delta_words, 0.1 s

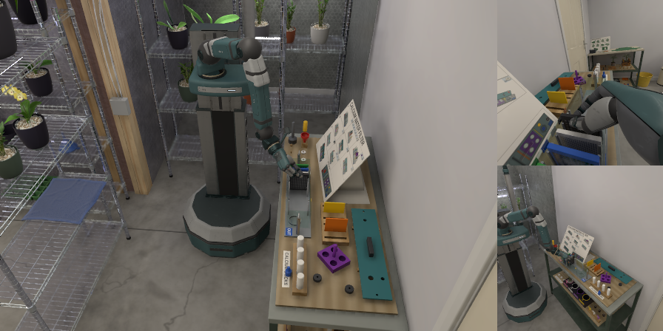R 184 1115 1303, 75 65 -15, -16 -4 -99, 0, tips 15 39 125, 16 57 126, 6 44 68. Base. Camera 1236, -2 63 77, 100 3 0

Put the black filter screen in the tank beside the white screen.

R down 7 tipaway 0t501506498i501493498m500500500 B500500500
